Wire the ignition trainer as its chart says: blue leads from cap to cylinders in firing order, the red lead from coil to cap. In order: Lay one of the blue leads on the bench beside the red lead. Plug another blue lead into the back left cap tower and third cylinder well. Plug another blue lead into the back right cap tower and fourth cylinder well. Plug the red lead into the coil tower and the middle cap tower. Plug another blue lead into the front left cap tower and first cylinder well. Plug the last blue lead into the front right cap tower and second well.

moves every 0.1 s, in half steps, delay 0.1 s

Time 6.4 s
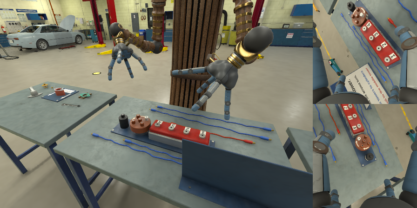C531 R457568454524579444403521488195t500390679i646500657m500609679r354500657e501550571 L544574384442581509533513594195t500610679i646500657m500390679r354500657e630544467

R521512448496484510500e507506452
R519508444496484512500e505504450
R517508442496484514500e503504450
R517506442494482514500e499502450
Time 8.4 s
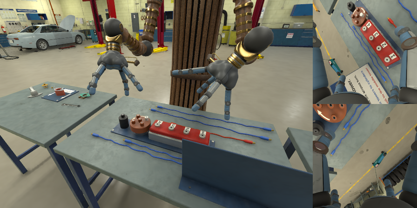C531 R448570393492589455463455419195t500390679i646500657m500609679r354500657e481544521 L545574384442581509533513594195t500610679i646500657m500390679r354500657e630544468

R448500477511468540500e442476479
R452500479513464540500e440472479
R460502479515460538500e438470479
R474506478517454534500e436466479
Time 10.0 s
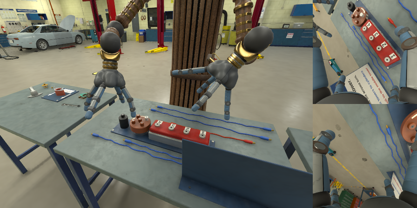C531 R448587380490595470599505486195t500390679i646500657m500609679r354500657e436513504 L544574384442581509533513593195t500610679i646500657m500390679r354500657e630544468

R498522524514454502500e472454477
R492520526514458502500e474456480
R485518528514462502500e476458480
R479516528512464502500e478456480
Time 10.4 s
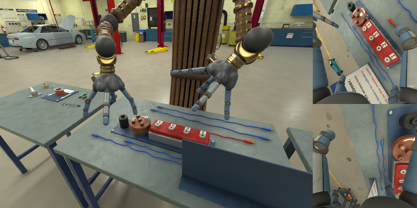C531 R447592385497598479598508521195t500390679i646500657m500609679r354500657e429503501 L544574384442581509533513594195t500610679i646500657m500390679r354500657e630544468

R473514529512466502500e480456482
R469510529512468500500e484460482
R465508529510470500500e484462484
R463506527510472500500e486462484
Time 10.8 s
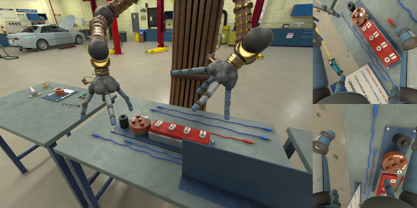C531 R440596391500599487589506546195t500390679i646500657m500609679r354500657e424494499 L544574384442581509533513593195t500610679i646500657m500390679r354500657e630544468

R463504527508476500500e488464484
R462502525508478502500e490466486
R460500525508478502500e492468486
R462498523506480500500e492470488
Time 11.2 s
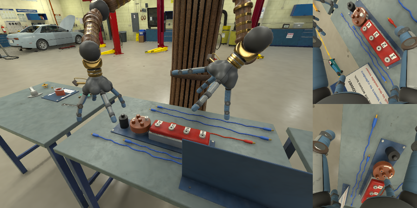C531 R432597397500600493578504562195t500390679i646500657m500609679r354500657e419486498 L544574384442581509533513594195t500610679i646500657m500390679r354500657e630544468

R462494521504484500500e492470488
R462494521504486500500e494474488
R464494519504486502500e496476488
R468494515504486502500e500482488
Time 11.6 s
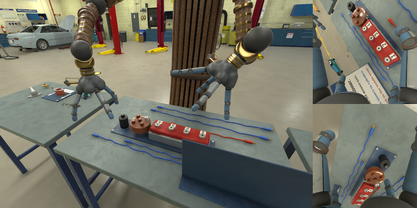C531 R423597401501600496569502572195t500390679i646500657m500609679r354500657e416478497 L544574384442581509533513593195t500610679i646500657m500390679r354500657e630544468

R470492515504488500500e500484488
R470490513504490500500e502484488
R474492513502492502500e500486490
R478494512502494502500e502490492
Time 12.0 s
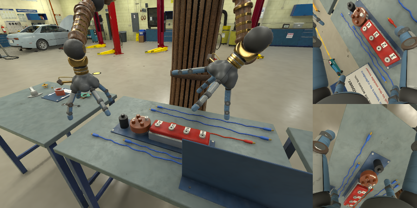C531 R416595404501600499562500578195t500390679i646500657m500609679r354500657e415473497 L544574384442581509533513593195t500610679i646500657m500390679r354500657e630544468

R480492510502494500500e504492490
R484492508500494500500e502492492
R488494508500496502500e502496494
R492496508e504500492
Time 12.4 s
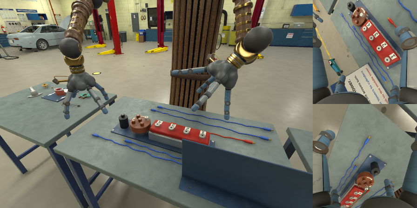C531 R411595406500600500559500581195t500390679i646500657m500609679r354500657e413470497 L544574384442581509533513594195t500610679i646500657m500390679r354500657e630544468

R496494504500498500500
R500496502
hold
hold
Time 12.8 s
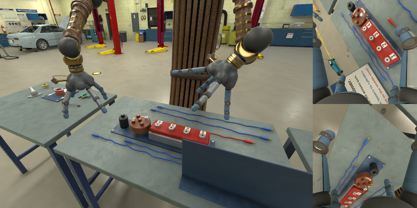C531 R410594406500600500558500581195t500390679i646500657m500609679r354500657e413469497 L544574384442581509533513593195t500610679i646500657m500390679r354500657e630544468

hold
hold
hold
R504494504
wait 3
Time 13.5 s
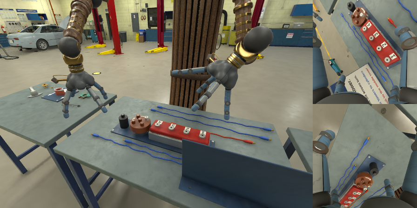C531 R410594407500600500558500581195t500390679i646500657m500609679r354500657e413469497 L544574384442581509533513593195t500610679i646500657m500390679r354500657e630544468

R502498502488500510500t500505500m500496500 L500500500488506504500t500495500m500505500
R502498502474500517500t500510500m500490500 L496504498476514506500t500490500m500510500
R504498506468500521500t500512500m500488500 L494504498468520505500t500488500m500512500
R504496506468500521500t500510500m500489500e482478524 L492504496462522505500t500490500m500511500
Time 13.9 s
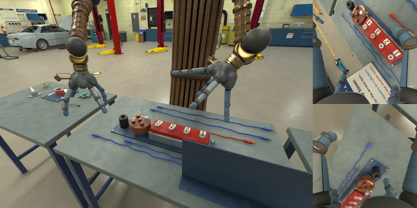C531 R409594406491599487558515580185t500398679i646500657m500603679r354500657e410467502 L543575383440580504539525589185t500602679i646500657m500398679r354500657e629545471

R506498504468498521500t500507500m500489500e486482522 L492506494460524503500t500493500m500511500
R504500504468498519500t500505500m500489500 L490510492460526501500t500495500m500511500
R506502504470500519500t500505500m500489500 L490510488458528499500t500495500m500511500
R504500500478500514500t500506500m500489500 L488508490458530497500t500494500m500511500
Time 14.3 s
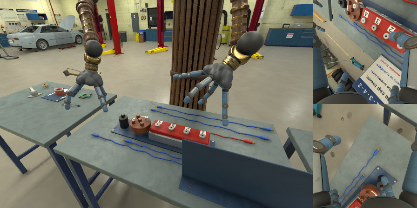C531 R409594406477591465552542574162t500407679i646500657m500589679r354500657e405464509 L541576380438578492554550568162t500593679i646500657m500411679r354500657e627547478

R502498500502500498500t500507500m500489500e504516500 L486508490456530495500t500493500m500511500
R498496500524500486500t500508500m500489500e511498472 L488510488456532491500t500492500m500512500
R500496496534500479500t500508500m500489500e519506460 L488512488458532489500t500492500m500512500
R502496496536500477500t500508500m500489500e525526460 L488512488460532487500t500492500m500512500
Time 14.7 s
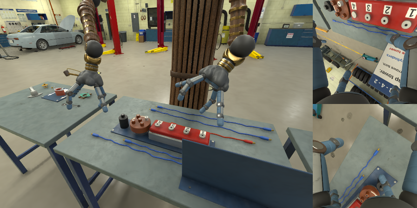C531 R409594406479593470554537576141t500416679i646500657m500576679r354500657e405468512 L537578377439577482570564532140t500584679i646500657m500424679r354500657e624549482

R504498498538500475500t500508500m500488500e535542455 L486512488460534483500t500492500m500512500
R504498502536500477500t500508500m500488500 L482512486458540479500t500492500m500512500
R504496502528500481500t500508500m500488500 L480512484459544473500t500492500m500512500e531486451
R504496500516500490500t500509500m500488500 L480514482461548469500t500491500m500512500e539476429
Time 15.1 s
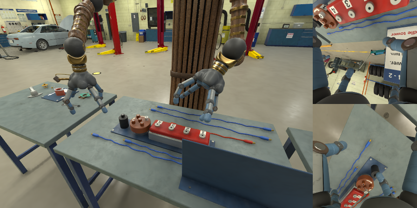C531 R410594406497600496557505582117t500426679i646500657m500563679r354500657e411474503 L533582373443578475582556490117t500574679i646500657m500438679r354500657e625548481

Rt500511500m500487500 L480514484465550467500t500489500m500512500e540468413
Rt500512500m500487499 L480512484471550465500t500488500m500513498e532458397
R502496504t500512499m500487493 L480512484477552464500t500488500m500513493e520448386
Rt500513499m500487488 L478512482483554462500t500487499m500512489
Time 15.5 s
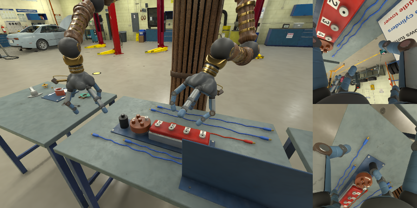C531 R410594407500600501558499582090t500439679i646500657m500548679r354500657e413475499 L529586369455585474581526447089t500561679i646500657m500452678r354500657e633542464

Rt500512500m500488486 L478514482487556462500t500487500m500511487
Rt500511499m500489490 L478514482491558462500t500487496m500511490
Rt500511493m500489494 L480514482497558464500t500488492m500511494
Rt500512488m500489498 L480512484501558466500t500489488m500511498
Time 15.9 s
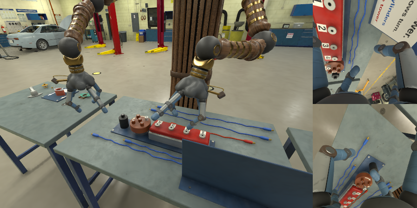C531 R410594407500600501558499582060t500453678i646500657m500533664r354500657e413475499 L524590365472594482553499415058t500545677i646500657m500467664r354500658e632528439

Rt500511486m500494499 L480510484505560466500t500488487m500506499
Rt500512491m500495500 L480510484509560468500t500488492m500505500
Rt500509495 L480510484511556472500
Rt500507499 L486506488510544480500t500494499
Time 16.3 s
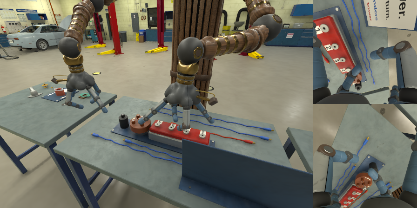C531 R410594407500600501558499582036t500468664i646500657m500524663r354500657e413474500 L520593361492600495509496400035t500530664i646500657m500475663r354500658e617511420

Rt500505500 L492502494508530488500t500496500
Rt500504500 L500500498502514494500t500496500
Rt500502500m500499500 Lt500499500
Rt500499500m500500499 Lt500498500
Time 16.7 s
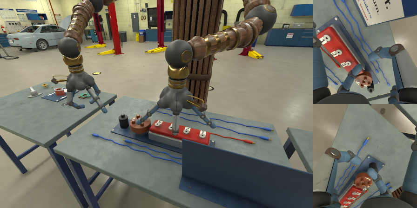C531 R410594407500600501558499582028t500475663i646500657m500523663r354500657e413474500 L518594359500600500489500401028t500525663i646500657m500477663r354500658e605503414

Rt500502500m500500499
Rm500501500
Rm500500501
R502498500 L504498504
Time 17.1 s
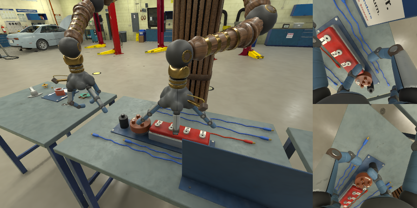C531 R410594407500600501558499582026t500477663i646500657m500523662r354500657e413474500 L518594359500600500490500401027t500523663i646500657m500477663r354500658e606503414

R502498500
hold
hold
R504498502 L504500502
R504506502e508514490 L504506502e486500496
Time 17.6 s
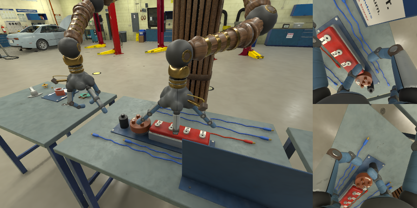C531 R410594406500600501558499582026t500477663i646500657m500523663r354500657e413475500 L518594360500600500490500401027t500523663i646500657m500477663r354500658e606503415

R504516502e508526490 L502516502e486512496
R502528502e506536490 L502528502e488526498
R502538502e508544490 L504538502e486536500
R504546502e512552488 L504548500e484538502
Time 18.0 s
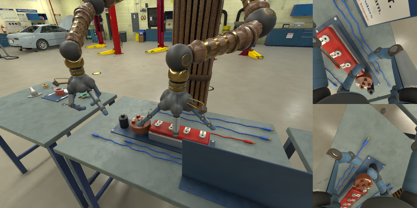C531 R410598407500600501558500582026t500477663i646500657m500523663r354500657e413479500 L518598360500600500490500401027t500523663i646500657m500477663r354500658e606507414

R504544500e512550488 L504546502e484536500
R502538500e508546488 L504540504e486536500
R502532502e506542490 L504534502e488536498
R504534504e506544492 L504534502e488536498
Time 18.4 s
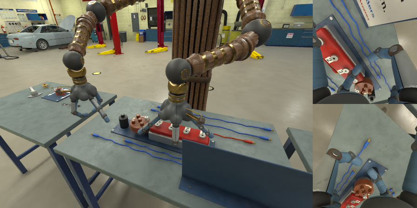C531 R410609406500600501558499582026t500477663i646500657m500523663r354500657e414488499 L518608360500600500490500401027t500523663i646500657m500477663r354500658e605516415

R504536502e508546490 L502536502e486536498
R502538502e508546488 L502540502e486536500
R502536502e508544490 L502538500e486536500
R502536500e508544490 L504536500e488536500
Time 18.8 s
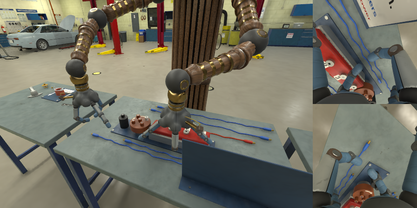C531 R410617407500600501558499582026t500477663i646500657m500523663r354500657e414497499 L518617360500600500490500401027t500523663i646500657m500477663r354500658e605525415

R504536500e508546490 L504538502e488536498
R504536502e508546490 L504538504e488536498
R504536502e506544490 L504536502e488536500
R502536502e508544490 L504536502e488536500
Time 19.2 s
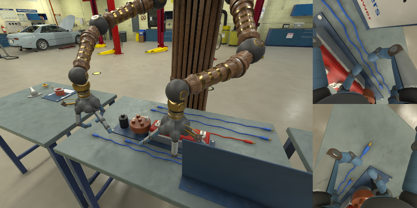C531 R410626407500600501558499582026t500477663i646500657m500523663r354500657e414506499 L518626360500600500490500401027t500523663i646500657m500477663r354500658e605533414

R502534502e508544490 L502536502e488534500
R502534502e506542490 L502534502e488534498
R504534502e506542490 L502534502e488536498
R504528502e504540492 L504530502e490534498
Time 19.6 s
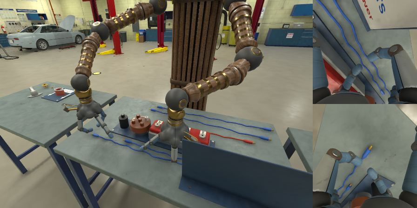C531 R410634407500600501558499582026t500477663i646500657m500523663r354500657e414514499 L518634360500600500490500401027t500523663i646500657m500477663r354500658e605542414

R502516500e504530492 L504518502e492526496
R502506500 L504506502
hold
hold
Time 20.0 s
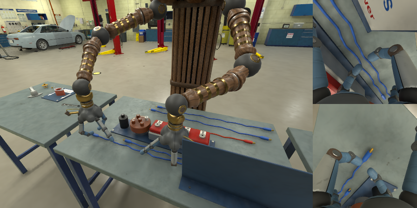C531 R410639406500600501558499582026t500477663i646500657m500523663r354500657e413520499 L518639360500600500490500401027t500523663i646500657m500477663r354500658e606548414

hold
L502500500
hold
R500504504
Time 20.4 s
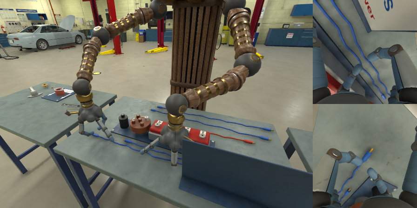C531 R410639407500600501558499582026t500477663i646500657m500523663r354500657e413520499 L518639360500600500490500401027t500523663i646500657m500477663r354500658e606548414

R498512506498498500500
R494524506498496500500
R492534506
R498534504
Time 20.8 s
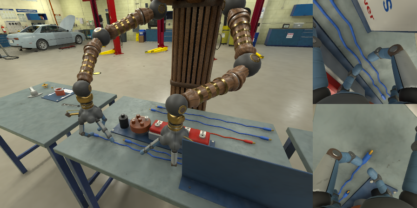C531 R409642407500600500556500583026t500477663i646500657m500523663r354500657e414522500 L518639359500600500490500401027t500523663i646500657m500477663r354500658e606548414

R502528502
R502518502
R504510502
hold
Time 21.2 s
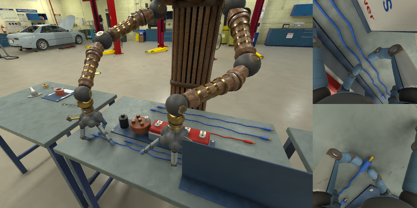C531 R408649407500600500556500583025t500477663i646500657m500523663r354500657e417526499 L518639359500600500490500401027t500523663i646500657m500477663r354500658e606548414

hold
R502502502500498500500
hold
hold
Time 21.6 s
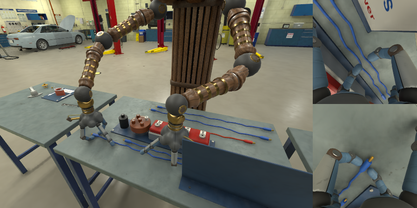C531 R408649407500600500556500583025t500478662i646500657m500522662r354500657e417527499 L518639360500600500490500401027t500523663i646500657m500477663r354500658e606548414

R504502502t500501501m500499501
R506500500t500504500m500496500
hold
Rt500504500m500496500
Rt500504501m500496501
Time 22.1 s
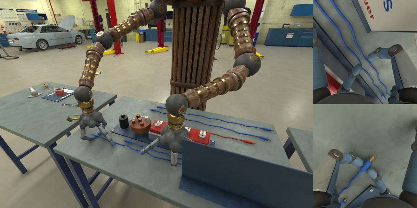C531 R408649407500600500555500583018t500481662i646500657m500519662r354500657e417527498 L518639360500600500490500401027t500523663i646500657m500477663r354500658e606548414

Rt500504501m500496501
Rt500499500m500500499
Rt500501498i497500503m500497497r503500503
R502502504t500503496i493500506m500494494r507500506
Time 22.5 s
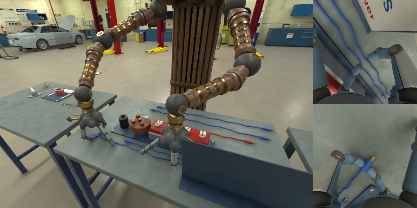C531 R408649407500600500555500583013t500484663i646500657m500517663r354500657e417527498 L518639360500600500490500401027t500523663i646500657m500477663r354500658e606548414

R494492506
R484478510i492500506m500494497r508500506e494488500 L502498500502500500500
R466456517i492500506r508500506e482474510
R450442525i492500506r508500506e476468522 L502498502
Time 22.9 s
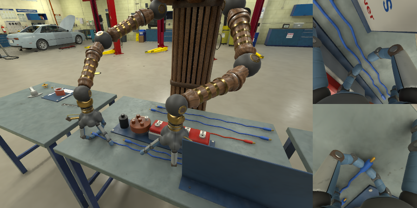C531 R406648408500600500555500583012t500484661i639500663m500516661r361500663e416525500 L518639359500600500490500401027t500523663i646500657m500477663r354500658e605548414

R439436529t500504498i492500505r508500505e476470526
R437442531i492500505r508500505e480476524
R431458533i492500505r508500505e486484520
R425472535i492500505m500494496r508500505e492492516
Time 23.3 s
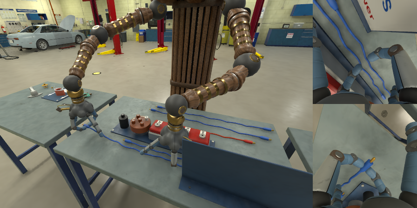C531 R394635414500600500555500583012t500484661i629500670m500516662r371500670e409518507 L518639359500600501490501401027t500523663i646500657m500477663r354500658e605548414

R421480536500502500500i491500505r509500505e494496510
R421484536
R421486538
R425486537i497500501r503500501
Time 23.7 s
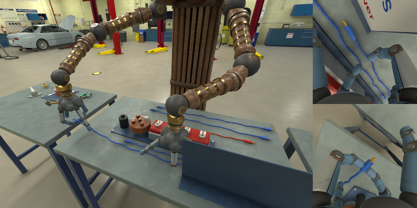C531 R376631421501600499556500583012t500484662i620500675m500516662r380500675e405515513 L518639359500600501490501401027t500523663i646500657m500477663r354500658e605548414

R445490527
R470492517i497500501r503500501
R490494508
hold
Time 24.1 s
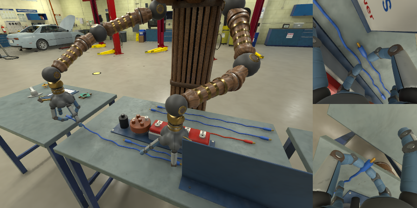C531 R363629427501600499556500583012t500484662i617500677m500516662r383500677e405516515 L518639359500600501490501401027t500523663i646500657m500477663r354500658e605548414

hold
hold
R502496502
hold
